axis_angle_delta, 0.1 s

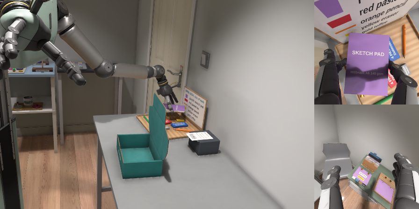R 412 -577 560, 61 -61 -50, -51 -79 34, 126, tips 0 -75 145, 23 74 147, 0 74 147, -23 74 147. L 647 568 85, 45 -2 -90, -4 -100 0, 94, tips 0 59 145, 23 -85 143, 0 -52 146, -23 -85 143. Base. Camera 635 -1045 695, -5 94 -35, 99 8 8

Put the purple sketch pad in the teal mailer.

right position: 0.0 0.0 0.0; rotation: 0.78 -0.61 0.14 0.1; index: 0.0 0.0 0.0; middle: 0.0 0.0 0.0; ring: 0.0 0.0 0.0
left position: -0.8 -1.1 0.2; rotation: 0.06 0.64 0.76 1.0; gripper: 7.9; thumb: 0.0 -1.3 0.1; index: 0.0 -0.5 -0.3; middle: 0.0 1.8 0.0; ring: 0.0 -0.5 -0.3
base: 0.0 0.0 0.0
